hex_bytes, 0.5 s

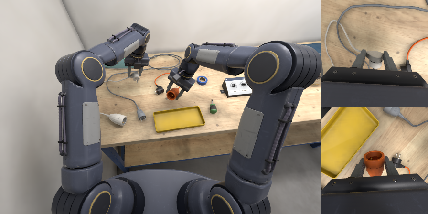R 61 544 463, -33 94 -8, -80 -24 55, 49. L -138 526 588, -23 97 6, 94 21 26, 46. Camera 628, 0 82 58, 100 0 0

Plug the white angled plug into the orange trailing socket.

89383B6D0872AFBB1CA426EC7F359175EA6B6D2ACE
